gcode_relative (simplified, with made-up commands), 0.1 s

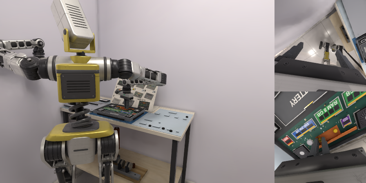R 388 -300 38, 0 0 -100, 88 47 0, 11. L 370 290 294, 0 0 -100, 0 -100 0, 110. Base. Camera -828 -76 427, 95 -24 -20, -24 -97 3

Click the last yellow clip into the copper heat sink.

T1 G91 G1 X0.0 Y0.0 Z0.0 A0.0 B0.0 C0.0 S6.8
